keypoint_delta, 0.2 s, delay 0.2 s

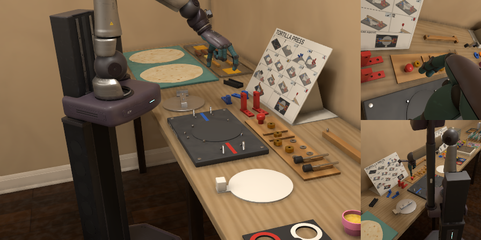R 120 470 1617, -1 100 0, 87 1 -49, 89, tips 15 -6 124, 23 96 126, 6 100 125, -10 40 66, -21 38 60. Base. Camera 682, -3 39 92, 100 7 0

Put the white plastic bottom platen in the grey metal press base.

R507532379530502474474500528t500521500i501483500m500481500r499500500l501500499
